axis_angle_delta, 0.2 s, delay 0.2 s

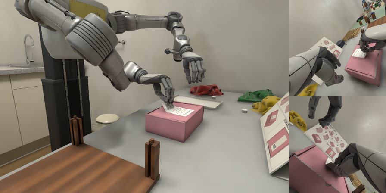R 552 -7 863, 56 -22 -80, 82 0 57, 0, tips 18 45 133, 25 58 135, 7 56 135, -11 53 131. L 596 157 929, 18 -17 -97, -71 66 -25, 29, tips 15 -28 134, 24 -73 135, 6 -73 135, -11 -75 132. Base. Camera 798 -604 1037, -50 83 -24, 86 52 1

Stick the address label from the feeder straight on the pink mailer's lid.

right position: -0.2 -0.2 -0.4; rotation: 0.29 -0.95 -0.11 0.1; thumb: 0.0 0.9 -0.3; index: -0.1 -0.7 -0.2; middle: 0.0 -0.3 -0.2; ring: 0.0 -0.1 0.0
left position: 0.0 -0.1 0.0; rotation: 0.97 0.18 -0.14 0.1; thumb: -0.1 0.0 0.0; index: 0.0 0.0 0.0; middle: 0.0 0.0 0.0; ring: 0.0 0.0 0.0
base: 0.0 0.0 0.0
